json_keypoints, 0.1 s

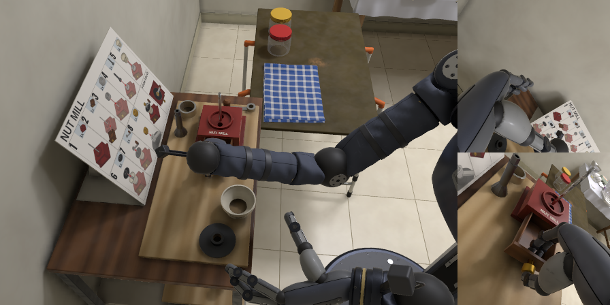R 611 -263 58, -1 -2 -100, -25 -97 2, 27, tips 15 26 124, 24 68 125, 6 68 125, -10 43 56, -22 41 51. L 535 101 362, 54 -84 -9, -79 -54 29, 96, tips 15 12 123, 21 -106 124, 4 -106 125, -13 -107 122, -28 -104 102. Base. Camera 598 330 900, -4 -60 -80, -100 7 -1
{"right": {"points": [611.3, -260.8, 177.7, 616.4, -240.2, 57.2, 604.7, -285.7, 58.1], "thumb": [14.9, 25.6, 124.1], "index": [23.6, 67.6, 125.3], "middle": [6.5, 67.6, 125.2], "ring": [-10.3, 42.7, 56.0], "little": [-21.8, 41.4, 51.1]}, "left": {"points": [469.9, 201.1, 372.8, 488.7, 69.3, 378.9, 580.6, 131.8, 345.7], "thumb": [15.0, 12.0, 123.1], "index": [21.1, -105.7, 124.2], "middle": [4.0, -106.2, 125.3], "ring": [-12.6, -106.9, 121.5], "little": [-28.2, -104.4, 102.2]}, "base": [0.0, 0.0, 0.000]}

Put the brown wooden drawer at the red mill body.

{"right": {"points": [610.5, -262.6, 178.3, 613.7, -249.1, 58.0, 605.8, -280.4, 58.6], "thumb": [16.2, 42.1, 119.6], "index": [22.5, 58.9, 123.1], "middle": [5.5, 59.5, 122.0], "ring": [-10.6, 42.4, 56.1], "little": [-21.3, 41.0, 51.8]}, "left": {"points": [469.8, 200.9, 372.9, 488.5, 69.1, 379.0, 580.4, 131.7, 345.8]}}
